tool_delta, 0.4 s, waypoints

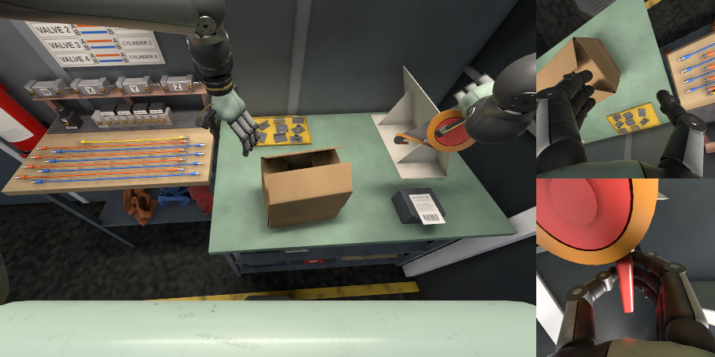R 520 314 452, 60 33 73, -63 -36 69, 16, tips 0 -18 144, 23 16 147, 0 15 146, -23 15 146. L -97 415 415, 5 100 -6, -88 7 47, 92, tips 0 56 145, 23 -54 147, 0 -54 147, -23 -54 147. Base. Head 0 55. Camera 749, 0 82 57, 100 0 0

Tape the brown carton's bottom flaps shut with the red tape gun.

R499500499500500500485t500533481i500480491m500481492r500483494 L500500500500500500501t500500500i500500500m500500500r500499500 B482562370
